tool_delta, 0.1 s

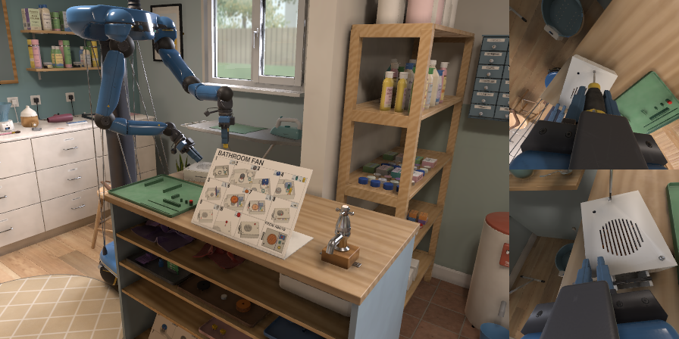R -284 565 1963, 72 65 -23, -31 0 -95, 14. L -134 434 1848, 0 100 0, -9 0 -100, 33. Base. Camera 639, 1 30 95, 100 -2 0

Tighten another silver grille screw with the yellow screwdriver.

R498501502500499500500 L501500500500499447467 B500500500
